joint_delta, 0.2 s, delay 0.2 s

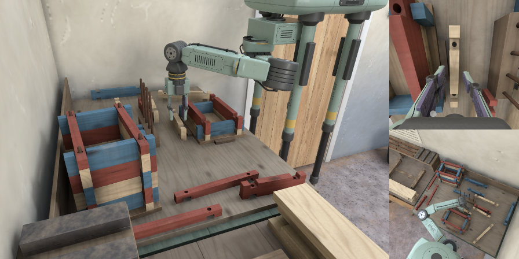R joints -74 98 79 124 -103 -94 -136, 611 77 882, 0 0 -100, 100 -7 0, 38. Torso joints 617. Base. Camera 905 1018 1340, -32 -82 -47, -93 36 1

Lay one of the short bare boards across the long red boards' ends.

R499493523506518517500472 B500500500
